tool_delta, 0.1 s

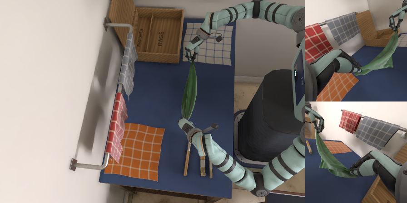R 79 1187 700, -5 89 -46, -93 -21 -30, 0, tips 14 35 105, 19 42 106, 3 38 105. L 39 1186 392, 6 89 45, 83 21 -52, 0, tips 12 -38 105, 18 -43 106, 2 -39 106. Base. Camera 1364, -8 92 38, 100 9 0

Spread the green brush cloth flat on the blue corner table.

R511477509501501500500t501520492i497487494m501495497 L506526506499501500500t503481492i498516493m502507496 B500500500
